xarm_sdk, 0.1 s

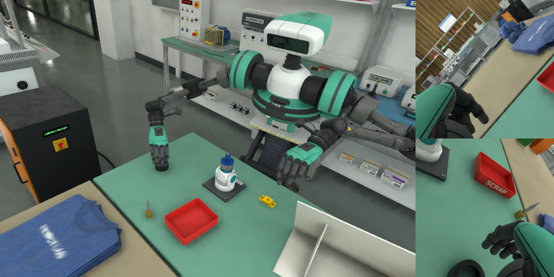R 496 -314 57, 6 0 -100, 57 82 3, 74, tips 15 2 125, 21 91 126, 4 91 125, -12 92 122, -28 94 108. L 490 209 227, 40 -1 -92, -85 36 -38, 19, tips 15 -23 124, 15 -71 125, 6 -43 74, -10 -40 66, -22 -40 59. Base. Camera 1130 367 763, -68 -48 -55, -60 80 5
right.set_servo_cartesian([495.9, -314.1, 56.9, 178.1, 3.0, 145.4])
right.set_gripper_position(653)
right.move_thumb(15.1, 2.5, 124.7)
right.move_index(21.0, 91.2, 125.6)
right.move_middle(4.0, 91.2, 125.3)
right.move_ring(-12.4, 92.1, 121.7)
right.move_little(-28.1, 93.5, 107.7)
left.set_servo_cartesian([490.4, 209.0, 226.6, -157.6, 7.7, -110.0])
left.set_gripper_position(168)
left.move_thumb(15.3, -23.1, 123.9)
left.move_index(15.4, -70.9, 125.1)
left.move_middle(6.2, -43.4, 74.0)
left.move_ring(-9.6, -40.4, 65.8)
left.move_little(-21.7, -39.6, 59.4)
base.move(0.0, 0.0, 0.0)

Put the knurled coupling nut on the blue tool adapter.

right.set_servo_cartesian([497.0, -317.5, 31.5, 179.3, 0.0, 145.4])
right.set_gripper_position(651)
right.move_thumb(15.2, 2.2, 124.7)
right.move_index(21.0, 90.8, 125.6)
right.move_middle(4.0, 91.0, 125.3)
right.move_ring(-12.5, 91.7, 121.7)
right.move_little(-28.1, 93.5, 107.8)
left.set_servo_cartesian([490.5, 208.9, 226.6, -157.6, 7.7, -110.0])
left.set_gripper_position(169)
left.move_thumb(15.3, -23.3, 123.9)
left.move_index(15.2, -71.2, 125.1)
left.move_middle(6.2, -43.5, 74.2)
left.move_ring(-9.6, -40.4, 65.1)
left.move_little(-21.6, -39.7, 58.9)
base.move(0.0, 0.1, 0.0)
